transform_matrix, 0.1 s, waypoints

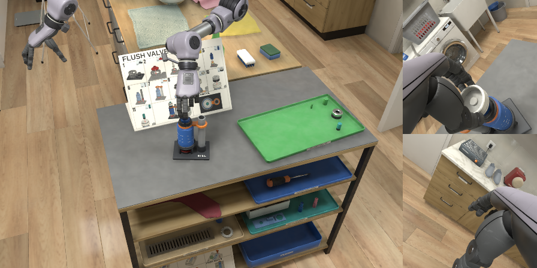R 704 -141 1158, 0 0 -100, 87 -50 0, 96, tips 15 -12 123, 26 105 124, 5 106 125, -16 106 122, -40 102 103. L 485 310 1055, 0 0 -100, -77 -64 0, 44, tips 15 -18 124, 23 -77 125, 5 -77 125, -12 -42 56, -28 -39 51. Base. Camera 1226 1050 1916, -55 -48 -68, -66 75 0
right matrix: 0.499 0.867 -0.002 0.704 0.867 -0.499 -0.001 -0.141 -0.002 -0.001 -1.000 1.158; gripper: 0.096; thumb: 0.015 -0.012 0.123; index: 0.026 0.105 0.124; middle: 0.005 0.106 0.125; ring: -0.016 0.106 0.122; little: -0.040 0.102 0.103
left matrix: 0.637 -0.771 -0.004 0.485 -0.771 -0.637 0.005 0.310 -0.006 0.000 -1.000 1.055; gripper: 0.044; thumb: 0.015 -0.018 0.124; index: 0.023 -0.077 0.125; middle: 0.005 -0.077 0.125; ring: -0.012 -0.042 0.056; little: -0.028 -0.039 0.051
base: 0.000 0.000 0.000

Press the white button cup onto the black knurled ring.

right matrix: 0.488 0.873 0.002 0.704 0.873 -0.488 0.000 -0.141 0.001 0.001 -1.000 1.158
left matrix: 0.639 -0.769 -0.001 0.484 -0.769 -0.639 0.003 0.311 -0.003 -0.001 -1.000 1.055; gripper: 0.029; thumb: 0.019 -0.053 0.113; index: 0.021 -0.058 0.121; middle: 0.005 -0.060 0.120; ring: -0.012 -0.041 0.056; little: -0.027 -0.039 0.052
base: 0.001 0.000 0.000
